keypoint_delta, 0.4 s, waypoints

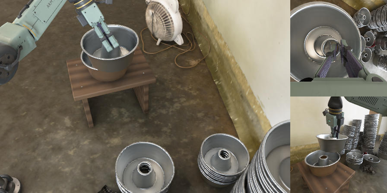R -119 540 753, 46 87 -19, 33 -36 -87, 10. Camera 960, 0 73 68, 100 0 0

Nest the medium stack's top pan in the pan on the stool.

R473515566505496499501503518
